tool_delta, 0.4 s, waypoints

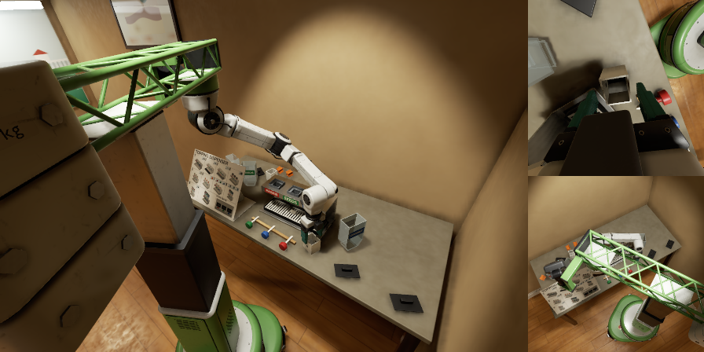R 149 811 714, 0 100 0, -87 0 -49, 71. Base. Camera 890, -4 55 83, 100 8 0

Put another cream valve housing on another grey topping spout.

R499500523500500500500 B500500500
